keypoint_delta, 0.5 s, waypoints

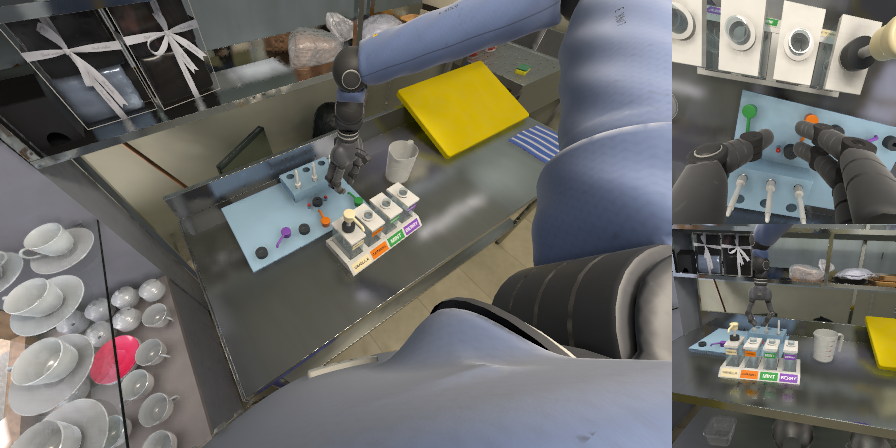R 29 619 628, -2 100 -1, -72 -3 -69, 26, tips 0 -25 176, 15 23 178, -15 24 178. Head -24 53. Camera 807, 0 80 59, 100 0 0

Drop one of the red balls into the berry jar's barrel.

R479517526475500510525502492t500500499i500500500m500499499 E500500
